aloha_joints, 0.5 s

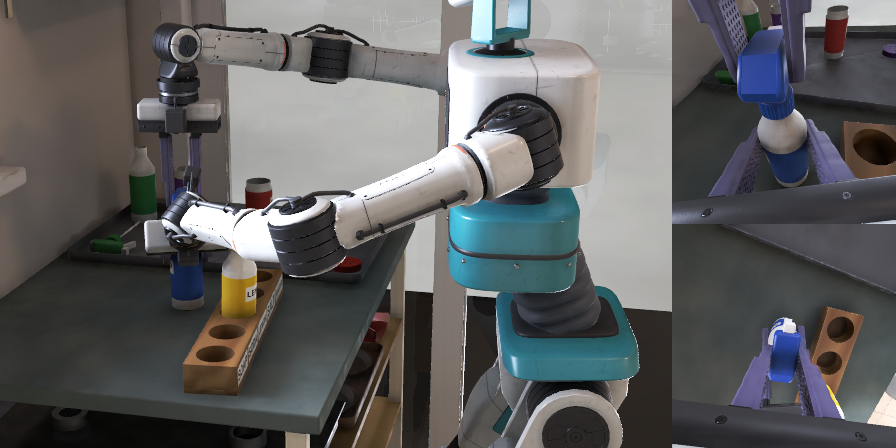R joints 96 5 -83 51 90 -100 132, 578 -49 192, 0 0 -100, -100 -6 0, 31. L joints 72 29 -87 79 116 -32 -49, 580 -53 90, 23 -82 -53, -96 -27 0, 52. Torso joints 339. Base. Camera 167 1596 701, 9 -95 -31, -100 -9 0
[1.257, 0.502, -1.519, 1.371, 2.016, -0.562, -0.849, 0.41, 1.680, 0.087, -1.450, 0.887, 1.569, -1.739, 2.312, 0.24, 0.339, 0.000, 0.000, 0.000]

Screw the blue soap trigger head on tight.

[1.256, 0.502, -1.518, 1.373, 2.015, -0.558, -0.847, 0.31, 1.679, 0.083, -1.446, 0.882, 1.567, -1.743, 2.784, 0.14, 0.339, 0.000, 0.000, 0.000]
